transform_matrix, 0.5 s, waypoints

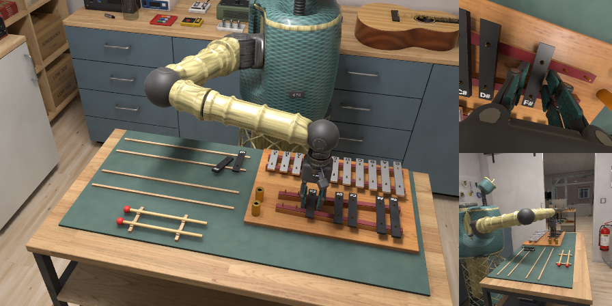R 725 -9 68, 0 0 -100, -23 -97 0, 33. Base. Camera 1680 -252 977, -79 0 -61, -1 100 1
matrix: 0.974 -0.226 -0.005 0.725 -0.226 -0.974 0.000 -0.009 -0.004 0.001 -1.000 0.068; gripper: 0.033
base: 0.000 0.000 0.000

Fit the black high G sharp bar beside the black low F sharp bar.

matrix: 0.975 -0.221 -0.003 0.721 -0.221 -0.975 0.003 -0.013 -0.003 -0.002 -1.000 0.091; gripper: 0.027
base: 0.000 0.000 0.001
